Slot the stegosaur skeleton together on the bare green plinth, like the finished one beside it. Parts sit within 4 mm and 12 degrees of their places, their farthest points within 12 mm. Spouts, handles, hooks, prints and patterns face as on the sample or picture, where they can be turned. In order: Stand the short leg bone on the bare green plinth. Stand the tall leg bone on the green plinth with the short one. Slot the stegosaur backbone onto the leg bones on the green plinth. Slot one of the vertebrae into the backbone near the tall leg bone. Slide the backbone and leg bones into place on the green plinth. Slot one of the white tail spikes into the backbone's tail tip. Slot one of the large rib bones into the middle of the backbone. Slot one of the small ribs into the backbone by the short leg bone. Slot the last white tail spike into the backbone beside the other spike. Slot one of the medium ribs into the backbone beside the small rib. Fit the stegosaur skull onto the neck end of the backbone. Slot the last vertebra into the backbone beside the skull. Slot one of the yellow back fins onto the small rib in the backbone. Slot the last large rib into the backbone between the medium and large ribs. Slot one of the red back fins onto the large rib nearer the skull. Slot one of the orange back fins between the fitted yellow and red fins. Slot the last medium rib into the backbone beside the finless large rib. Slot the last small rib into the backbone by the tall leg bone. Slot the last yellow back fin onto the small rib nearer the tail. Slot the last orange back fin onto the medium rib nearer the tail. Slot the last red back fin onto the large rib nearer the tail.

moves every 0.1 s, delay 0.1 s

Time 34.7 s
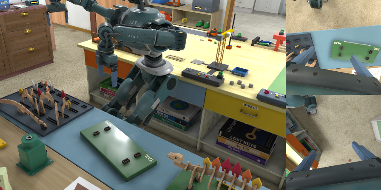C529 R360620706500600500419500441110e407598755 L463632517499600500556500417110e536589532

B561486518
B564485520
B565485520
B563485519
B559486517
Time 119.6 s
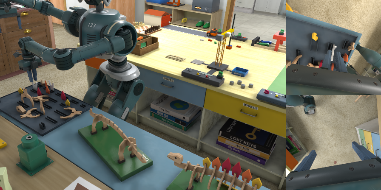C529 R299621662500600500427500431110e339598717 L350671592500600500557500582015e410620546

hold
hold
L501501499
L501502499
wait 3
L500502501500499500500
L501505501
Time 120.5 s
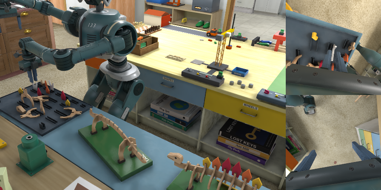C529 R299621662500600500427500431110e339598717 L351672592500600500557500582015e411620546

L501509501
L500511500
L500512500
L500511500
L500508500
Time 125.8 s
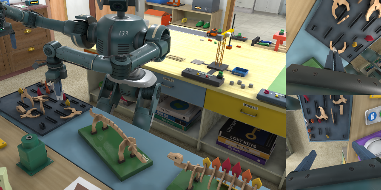C529 R335620565500600500455500411110e344596633 L407654524500600500517500599005e479611506

R539509477500519500460 L524484478500495500500e524483485
R541510476500519500460 L528486474500493500500e530489484
R541511476500519500460 L529489472500493500500e529494486
R541512477500519500460e500489477 L530492471500493500500
R541512477500519500460e501487475 L531494471500493499500e533492488
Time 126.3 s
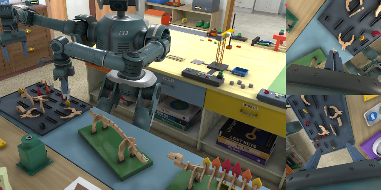C529 R352624555500600501431500427078e344592624 L417646514499600500508500600005e492604498

R541512476499520500460e502485473 L531495472500492499500e534488491
R540513477499520500460 L531497471500492500500e532491492
R540512477500519500460 L531497471500493500500
R541512476500519500460 L532497471500493500500
R541512476500520500500 L531497471500493500500
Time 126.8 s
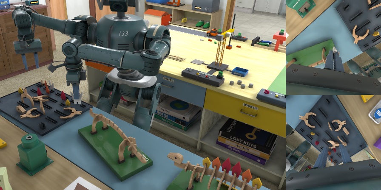C529 R376631541499600501409500458032e345585609 L435643497499600500493500600005e510601493

R540512476499520500500e512487463 L531498471500492499500
R540512476499519500500e515487462 L531498471500492499500
R541512477499519500500e518489462 L531498471500493500500
R541513477500520499500e520492462 L531498471500493500500
R540512476500520499500 L531498471500492500500
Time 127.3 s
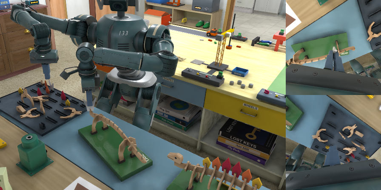C529 R397637528499600500400499492000e352579588 L451642481500600500480500598005e525601491

R540512476499519500500 L531498471500492500500
R541512476499519500500 L531498470500493500500
R541512477500519500500 L531498470500493500500
R540512477500519500500 L531498471499493500500
R540513477499519500500 L531498472499493499500
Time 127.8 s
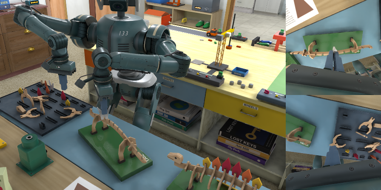C529 R418644516500600501404500527000e366577568 L467641465499600500467500594005e536601492

R540512476499520500500 L531498471500492499500
R541512476500520500500 L531499471500492500500
R541513477500519500500e541503474 L531500471500493500500
R539513477499518500500 L531502471500493500500
R537511478499517500500 L531503471500493500500
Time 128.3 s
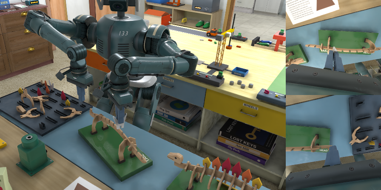C529 R440651503500600501419499559000e385579551 L483640450500600500454500589005e543601494

R532510481499515500500 L530506471499493500500
R527509485499513500500 L529510473499493500500
R519507489500510500500 L525513477500494500500
R513506492500506500500 L521516481500495499500
R507507496 L514518486499496499500
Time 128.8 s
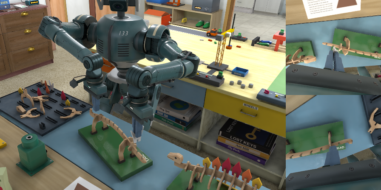C529 R455656494500600501437499578000e402583543 L498644435499600500443499582005e544602494

R502509499 L509518492
R500510500 L504515496500499500500
R500509500 L502511498
hold
R500504500500500500500
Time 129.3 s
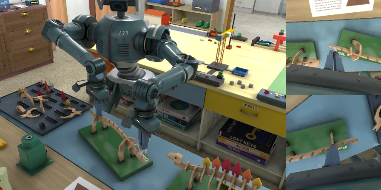C529 R457659493500600500439500579000e404585542 L502652431500600500440500580005e544605494

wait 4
L499501499
hold
hold
hold
L499503499500500501500
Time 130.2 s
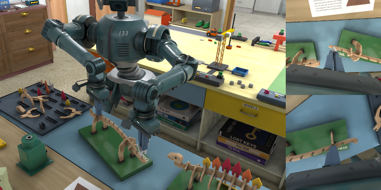C529 R457659493500600500439500579000e404585542 L502653431500600500440500580005e544605494

R499505500 L498505499
L499508499
R499506500 L499510500
L500511500
L500511499
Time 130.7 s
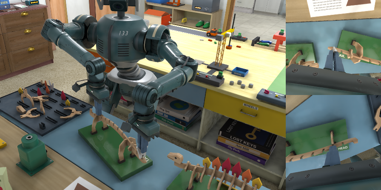C529 R457659493500600500439500579000e404585542 L502655431499600500440500580005e544607494

L500512499
L500512499
L500512499
L500512499
L500510499
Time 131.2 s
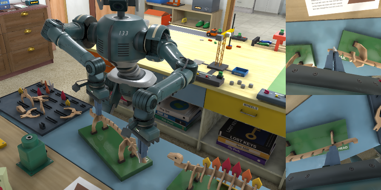C529 R457659493500600499439501579000e404585542 L502661431499600500440500580005e544609494

L500511500
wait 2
R500506500 L500506499
L500502499501500500510
L500501500
hold
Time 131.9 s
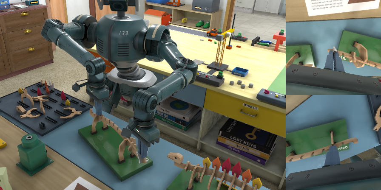C529 R457659493500600499439501579000e404585542 L502661431499600500440500580008e544609494

L500499499
hold
hold
R499505501 L500500500
R499502501 L500499500
R499498501 L500498499
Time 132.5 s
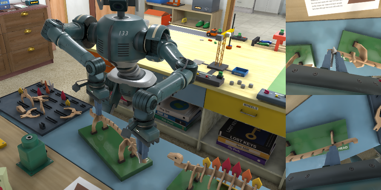C529 R457659493500600499439501579000e404585542 L502661431499600500440499580015e544609494

R496493502 L500497499
R491487505 L500496500
R480485512 L500495500
R470484518 L500493500
R461484522 L499491500
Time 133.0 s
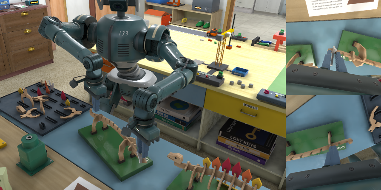C529 R453655495500600500439500579000e399582544 L502659431499600500440499580015e544608494

R456484525 L499489501
R453485527 L498488502
R452486528 L496488502
R452487528 L493488504
R452488528 L489489506
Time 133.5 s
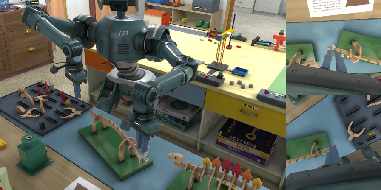C529 R430647509500600499439500579000e377574559 L501654431499600500440499580015e543606494

R452487528 L486491508
R452487528e467497543 L483493510
R453488527e470499545 L482494511
R453487528501500500500e473503546 L482495511
R452487528e475507547 L482497510
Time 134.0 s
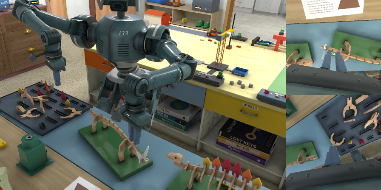C529 R406640524500600499439501579000e358573581 L494649436499600500440500580015e542604493

R452487527e478509547 L482498510
R453488527e482512545 L482499511
R453488527e485514545 L483499511
R452487527e488516544 L484500509
R452487527e491517541 L485500508
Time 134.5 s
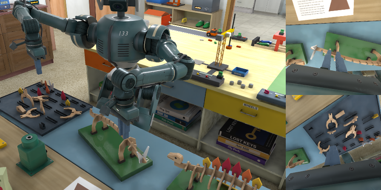C529 R381633538500600500439500579000e348578606 L484648442499600500440499580015e539604493

R452488527e493518538 L486500508
R452487527 L487500508
R452487527 L488501507
R452487527 L490502506
R453488527 L491502505
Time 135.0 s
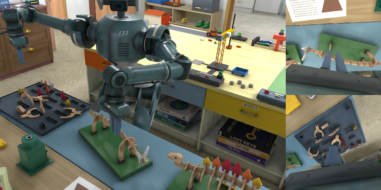C529 R358627552500600500439500579000e345588626 L478648445499600500440500580015e537604492

R455488525 L492502505
R461490522 L494503504
R468492518 L495503503
R476495513500500500500 L497503502
R483497508 L498503501
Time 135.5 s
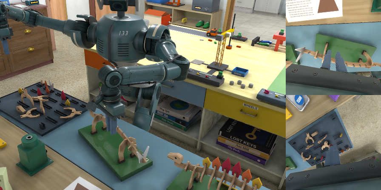C529 R335621566500600500439500579000e345596635 L473649448499600500440499580015e535605492

R491499504
hold
hold
hold
B499498497
B497494490
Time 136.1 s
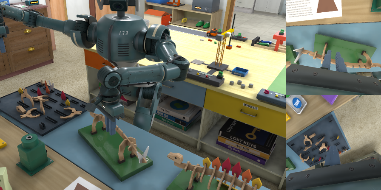C529 R330620568500600500439500579000e345596636 L473650448499600500440499580015e535605492

R500500501 B494488480
B491481470
B488475461
B485470454
B483467448
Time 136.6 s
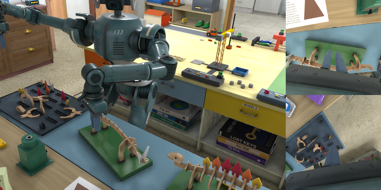C529 R323620587500600500446500584000e343596653 L455650455499600500447499585015e520605494

B482466444
L500500500 B482466443
B482466444
B483467447
B485470452
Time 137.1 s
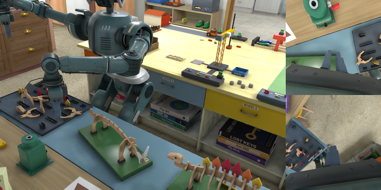C529 R311620634500600500463500593000e344596695 L414650479499600500465499594015e486605504

B487475460
B490481468
B493487478
B497493488
hold
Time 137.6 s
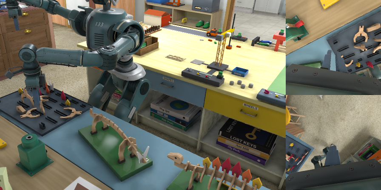C529 R308620666500600499476501597000e349596723 L391650499499600500478500597015e464605514

hold
hold
hold
L499499501
L497498504500502500500
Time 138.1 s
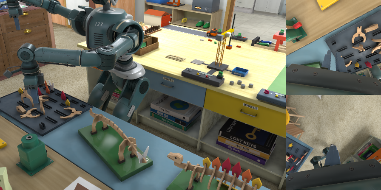C529 R308620669500600500477500597000e350596724 L389650500499600500479499598015e463605515

L493496510500504500500
L487497519500508500500
L481500528500511500500
L476505535500514500500
L472508540500516500500
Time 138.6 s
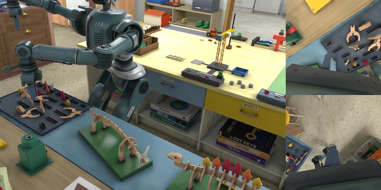C529 R308620669500600500477500597000e350596724 L385649506499600500487499599015e459605516

L471509542500517500500
L471510542500517500500
L471510542500517500500
L471511542500517500500
L472510540500516500500
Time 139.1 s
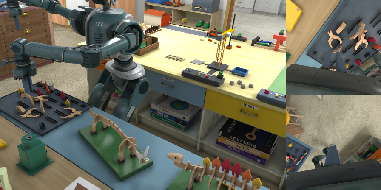C529 R308620669500600500477500597000e350596724 L369654530500600500519500598015e444607523

L474510537500515500500
L478508532500513500500
L482507526500511500500
L487505519500508501500
L491503513500505501500
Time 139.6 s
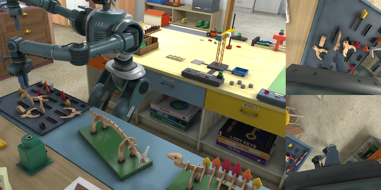C529 R308620669500600500477500597000e350596724 L357658548500600500544500590015e431608533

L496501506
L498501502500501500500
L500500500
L500500500
hold
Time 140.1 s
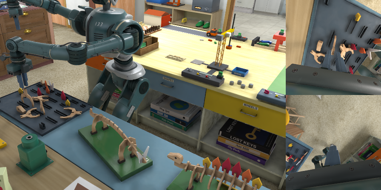C529 R308620669500600500477500597000e350596724 L355659552500600500548500588015e429609536

hold
L500502500
L501505500
L501509500
L500512500
L500512501
L500511501
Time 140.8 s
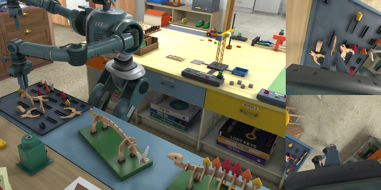C529 R308620669500600500477500597000e350596724 L355662552500600500548500588015e429610536

L500507500
L500505499
hold
L500501500
L500500500500499500485
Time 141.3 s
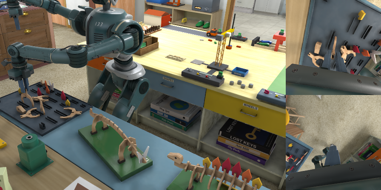C529 R308620669500600500477500597000e350596724 L355666552500600500548500588015e429612536

hold
L500500500500500500500
hold
hold
hold
L500493500
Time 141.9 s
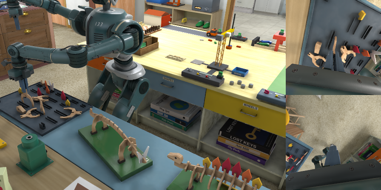C529 R308620669500600500477500597000e350596724 L355666552500600500548500588005e429612536

L500484500
L501471499
L504462498500499500500
L513457491500496500500
L523457484500493500500
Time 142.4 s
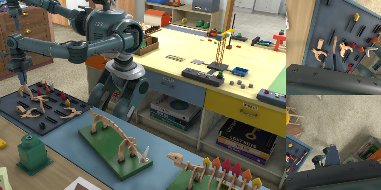C529 R308620669500600500477500597000e350596724 L355655552499600500547500588005e429607535

L533463477500491500500
L539472474501490500500
L543481471501489499500
L545486470500488499500e542491477
L546490469500487499500e548488479
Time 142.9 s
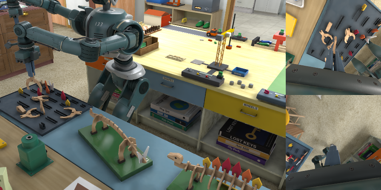C529 R308620669500600500477500597000e350596724 L375638538499600500530500595005e445600523

L546492469500487500500
L546494469500488500500
L546495469500488499500
L546495469501488499500
L546495469500487499500
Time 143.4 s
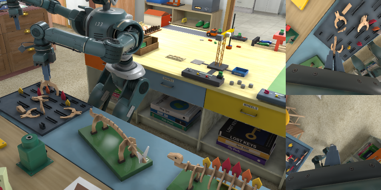C529 R308620669500600500477500597000e350596724 L399634521499600500508500600005e470597514

L546495469500487500500
L547496469500487500500
L547496469500488499500
L546495469500488499500
L546495468500488500500
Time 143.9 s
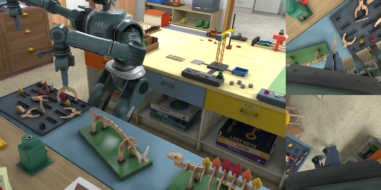C529 R308620669500600500477500597000e350596724 L423631504499600500485500599005e493599512

L546495468500487500500
L546495469500487499500
L546495469500488499500
L546495469500488500500
L547496469500487500500
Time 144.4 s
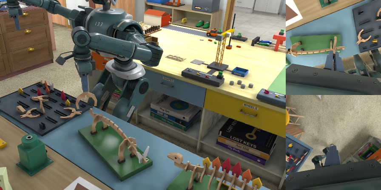C529 R308620669500600500477500597000e350596724 L447629487499600501463499593005e510601516

L546497469499487500500
L545499469499488499500
L542509472500489499500
L536521476500491500500
L523530485500494500500
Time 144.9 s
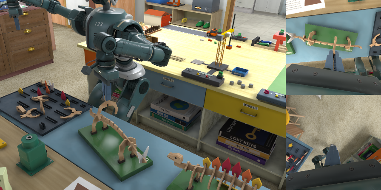C529 R308620669500600500477500597000e350596724 L470630471499600501444499583005e520602520

L509531493
L502526498
L500518500
L500509501
hold
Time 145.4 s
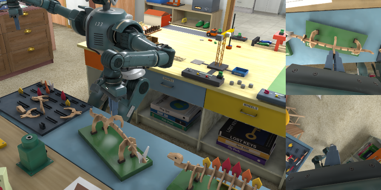C529 R308620669500600500477500597000e350596724 L474643468499600501441499580005e524605522

hold
L500500500
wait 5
L500502500499499500500
L500504500
L500507500
L500509500
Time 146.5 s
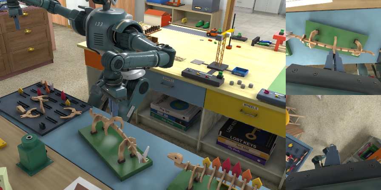C529 R308620669500600500477500597000e350596724 L474645468499600500440500580005e525605523

L500510500
L500509500
L500509500
L500510500
L500511500
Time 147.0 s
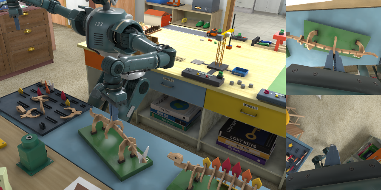C529 R308620669500600500477500597000e350596724 L474649468499600500440500580005e526605523

L500510500
L500508500
L500507500
hold
hold
L501504499
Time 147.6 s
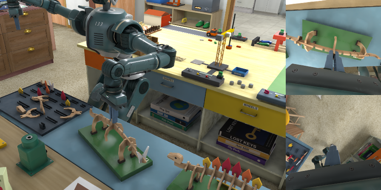C529 R308620669500600499477501597000e350596724 L474652468499600499440500580005e526606523

L501501499501500499510
L501500499
L500499500
hold
hold
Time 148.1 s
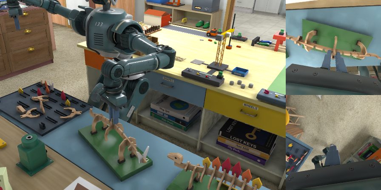C529 R308620669500600500477500597000e350596724 L474652468499600500440499580015e525606523

hold
L500498500
L500496500
L500491500
L498485501
L491479505499504500500
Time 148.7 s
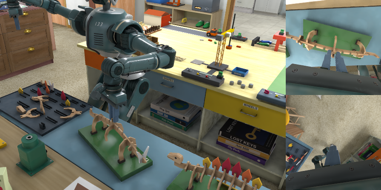C529 R308620669500600500477500597000e350596724 L474650468499600500440499580015e525606523

Re500500499 L482477511500508500500e494493497
L472484519500513500500
L464493524500517500500
L460503527500519500500
L459506527500519500500
